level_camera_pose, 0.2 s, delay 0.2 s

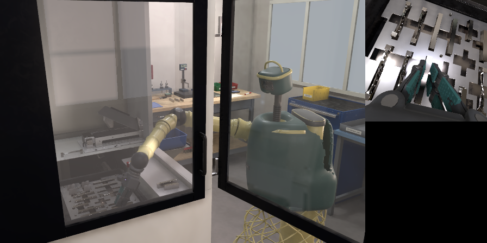R -316 868 1481, -42 88 -23, -47 0 88, 13. Base. Camera 961, 0 29 96, 100 1 0
R421717620458588477453500588013 B500500500

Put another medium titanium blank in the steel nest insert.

R421719620458588477453500588027
